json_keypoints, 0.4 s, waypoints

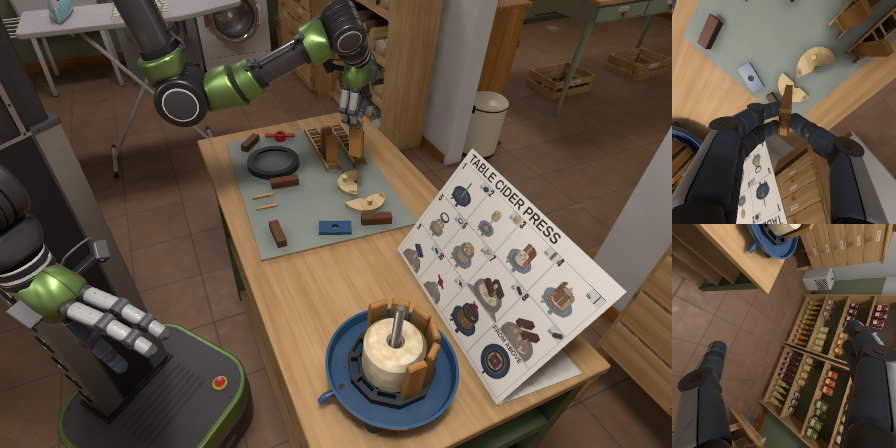R 458 -169 295, 76 10 -64, 63 9 77, 126, tips 0 -75 146, 12 74 147, -12 74 147. L 412 528 271, 0 -2 -100, 5 100 -2, 5, tips 0 12 143, 12 -10 146, -12 -10 146. Base. Camera 818 -306 773, -36 65 -67, 87 49 1
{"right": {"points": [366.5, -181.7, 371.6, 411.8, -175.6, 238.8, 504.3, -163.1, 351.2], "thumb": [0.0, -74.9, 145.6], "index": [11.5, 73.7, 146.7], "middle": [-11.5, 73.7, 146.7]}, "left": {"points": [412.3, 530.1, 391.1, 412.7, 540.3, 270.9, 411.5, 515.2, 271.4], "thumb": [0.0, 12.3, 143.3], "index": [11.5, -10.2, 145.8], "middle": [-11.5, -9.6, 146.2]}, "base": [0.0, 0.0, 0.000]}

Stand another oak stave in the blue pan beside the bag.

{"right": {"points": [366.6, -182.1, 371.5, 411.9, -175.9, 238.6, 504.3, -163.4, 351.1], "thumb": [0.0, -74.8, 145.6], "index": [11.5, 73.6, 146.8], "middle": [-11.5, 73.6, 146.8]}, "left": {"points": [493.6, 381.4, 407.2, 498.3, 385.0, 286.9, 487.0, 368.5, 287.7], "thumb": [0.0, -15.5, 126.5], "index": [11.5, 13.7, 133.1], "middle": [-11.5, 15.5, 132.6]}, "base": [-0.2, 0.1, 0.000]}
